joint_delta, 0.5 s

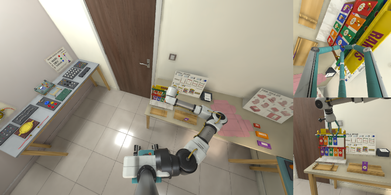R joints 79 56 -88 119 51 -83 83, 641 -274 284, 47 -15 -87, 83 -26 50, 18, tips 0 -16 199, 14 8 200, -13 8 199. Torso joints 465. Base. Camera 47 -11 1196, 53 -1 -85, -3 -100 0

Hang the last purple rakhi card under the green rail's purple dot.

R481498493506473505522501t500500500i500500500m500500500 B500500500
